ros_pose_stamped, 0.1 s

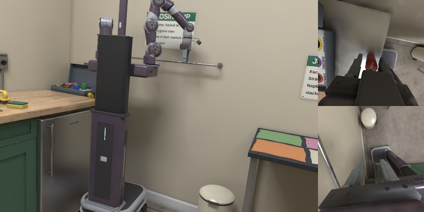R 173 -388 1273, 0 0 -100, -100 -1 0, 54. L 312 301 961, 19 -3 -98, -11 -99 0, 50. Base. Camera -1624 -807 1270, 94 30 -18, 32 -94 9
right_pose: {position: {x: 0.1734, y: -0.3876, z: 1.2733}, orientation: {x: -0.710, y: 0.704, z: 0.000, w: 0.002}}
right_gripper: {position: 0.0536}
left_pose: {position: {x: 0.3122, y: 0.3006, z: 0.9613}, orientation: {x: 0.994, y: -0.056, z: 0.097, w: 0.007}}
left_gripper: {position: 0.0501}
base: {forward: 0.0000, left: 0.0000, turn_left: 0.000}

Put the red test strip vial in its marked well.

right_pose: {position: {x: 0.1736, y: -0.3875, z: 1.2733}, orientation: {x: -0.710, y: 0.704, z: -0.001, w: 0.002}}
left_pose: {position: {x: 0.3120, y: 0.3000, z: 0.9616}, orientation: {x: 0.994, y: -0.056, z: 0.097, w: 0.007}}
left_gripper: {position: 0.0471}
base: {forward: 0.0001, left: -0.0001, turn_left: 0.000}
